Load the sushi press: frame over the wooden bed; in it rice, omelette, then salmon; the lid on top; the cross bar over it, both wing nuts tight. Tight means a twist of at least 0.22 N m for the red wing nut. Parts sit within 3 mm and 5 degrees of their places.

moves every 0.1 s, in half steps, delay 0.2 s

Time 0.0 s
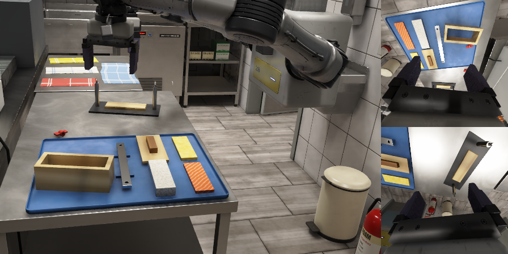C523 R446578598499600494443504582094e484548671 L456564476499600502400498507094e532523444

hold
B500504500
B500515500
B500530500
B500544500
B500555500
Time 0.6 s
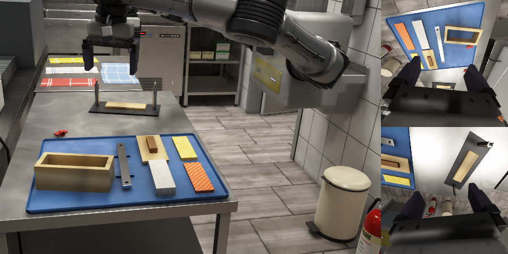C523 R447577595499600494443504582094e485548669 L457564474498600502400498507094e533523442

B500561500
B500563499
B500561499
B500555500
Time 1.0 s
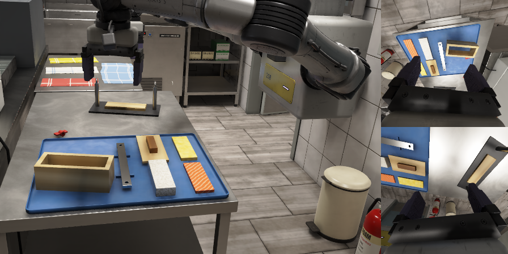C523 R453578569499600494443504582094e491548643 L463564448499600502400498507094e539523415

B500544500
B500531500
B500515500
hold
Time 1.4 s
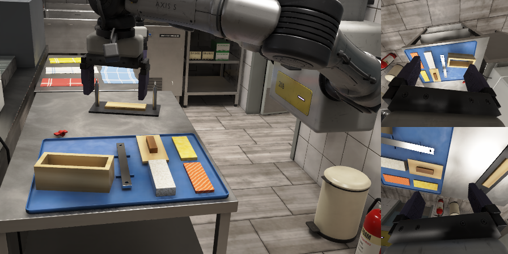C523 R458578550499600494443504582094e496548624 L468563428499600501400498507094e543523397

hold
hold
hold
hold
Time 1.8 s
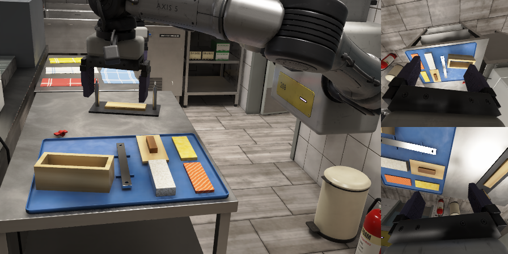C523 R458578550499600494443504582094e496548623 L468564429498600502400498507094e544523396

hold
hold
R494500484498504501500 L502500490
R488502463498508504500 L506500479
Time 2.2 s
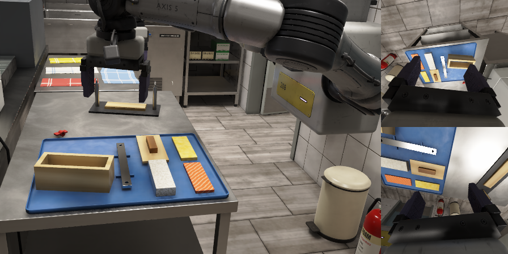C523 R458578550499600494443504582094e496548624 L468564428499600502400498507094e544523396

R476508434496514508500 L509500464
R468514412495520512500 L511500457
R462520396494522515500 L509500461
R461526392494524515500 L507500474
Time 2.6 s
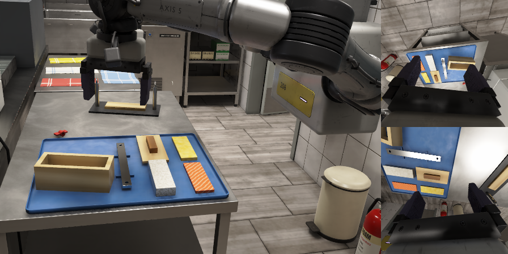C523 R454579538493599492451504587094e491548615 L469564422499600502400498507094e546525393

R461536392494524515500 L502500487
R461544394494524515500
R462550399497524515500
R463556400497524515500
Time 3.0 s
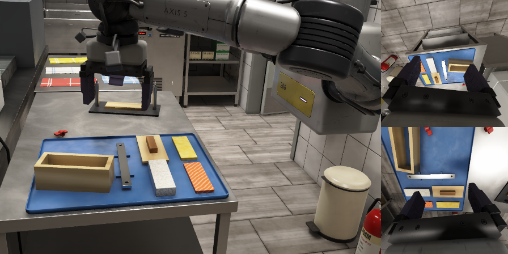C523 R446586516482598491466502594094e484551596 L470564418499600502400498507094e548525391

R466562403497522515500
R465566406497522515500
R467570411499520514500e498526402
R465574412499520514500
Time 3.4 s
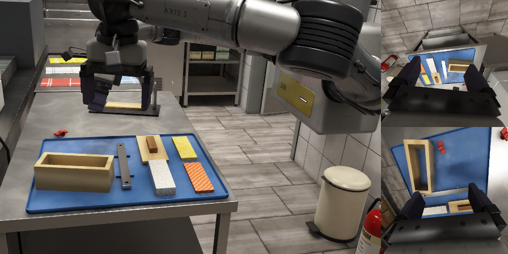C523 R439596499472596493479501598094e481554581 L470564418499600502400498507094e548525391

R467574418500518513500
R472570427499518511500
R480552449499514508500
R487532469500508506500
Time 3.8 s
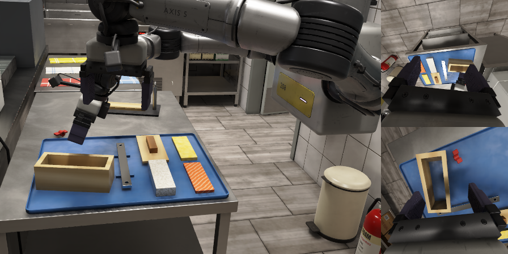C523 R432613480462593498494500600094e483563555 L470564418499600502400498507094e548525392

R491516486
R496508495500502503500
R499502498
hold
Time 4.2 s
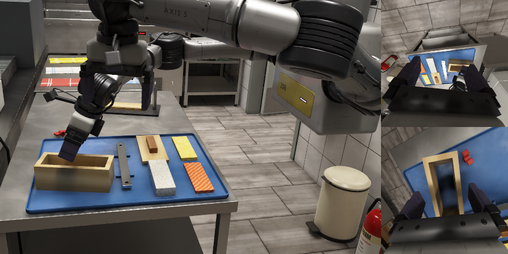C523 R430617475460592499498500600094e484566549 L470564419499600502400498507094e548525392

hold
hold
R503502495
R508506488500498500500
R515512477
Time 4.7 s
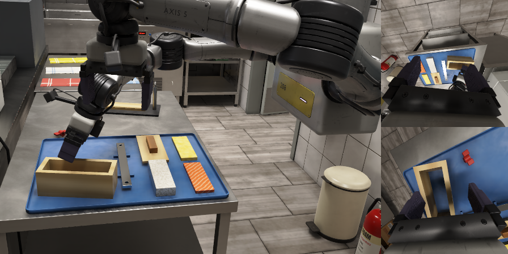C523 R430617475459591499498500600094e484566549 L470564419499600502400498507094e548525391

R515514472
R514512473
R510510481
R505518493
